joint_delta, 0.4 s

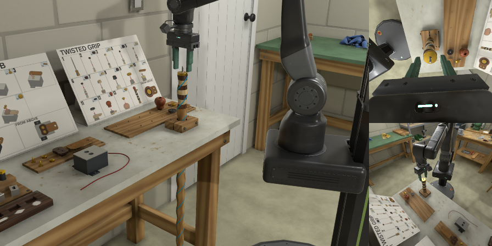R joints 5 21 89 0 70 -70, 484 -105 228, 0 0 -100, 90 -44 0, 48. Torso joints 422. Base. Camera 169 1306 600, 20 -91 -37, -98 -22 2

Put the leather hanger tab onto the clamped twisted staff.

R546511460500529454494 B500500500
